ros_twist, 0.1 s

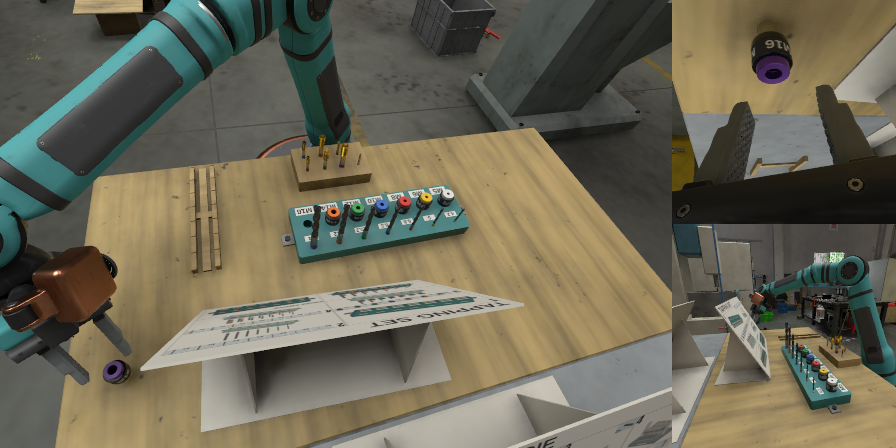R 530 -633 90, 52 14 -84, -25 97 0, 47. Camera 751 -438 627, -46 33 -83, 45 89 11

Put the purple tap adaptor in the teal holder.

twist: {linear: {x: -0.001, y: 0.002, z: -0.009}, angular: {x: 0.00, y: 0.00, z: 0.00}}
gripper: {position: 0.047}
